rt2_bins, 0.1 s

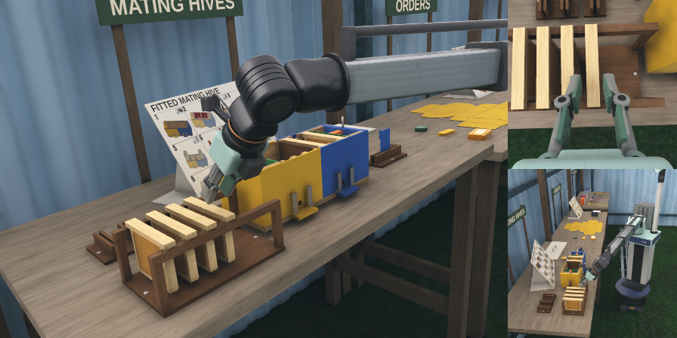R 1136 74 155, 30 -56 -77, -88 -48 0, 28. Camera 1206 748 408, -19 -93 -31, -97 23 -10

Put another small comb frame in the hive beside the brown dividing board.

0 130 125 123 128 128 128 181
